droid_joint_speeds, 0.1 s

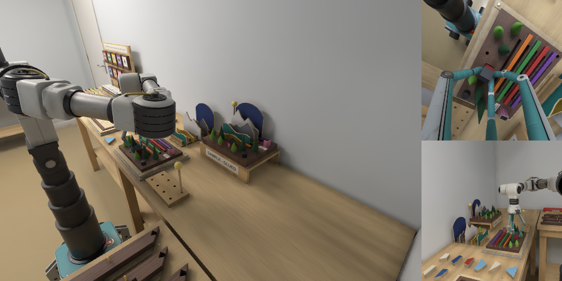R joints 81 59 -84 132 -95 88 -107, 328 -155 64, 0 6 -100, 100 -1 0, 15, tips 0 -31 201, 5 2 199, -6 2 200. Torso joints 380. Base. Camera 31 -996 554, 56 67 -48, 76 -65 -2

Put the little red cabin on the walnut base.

[-0.01, -0.03, -0.02, 0.00, -0.07, 0.01, 0.04, 1.00, 0.000, 0.000, 0.000, 0.000, 0.000, 0.000, 0.000, 0.000, 0.000, 0.000, 0.000, 0.000, 0.00]
